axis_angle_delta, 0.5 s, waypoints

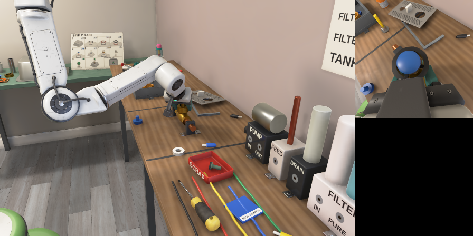R 783 -2 78, 41 57 -71, 81 -58 1, 45. Camera 408 -967 497, 31 86 -41, 94 -35 -1

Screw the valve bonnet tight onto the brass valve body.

position: 0.1 -0.2 -0.1; rotation: 0.00 0.00 -1.00 46.4; gripper: 3.6
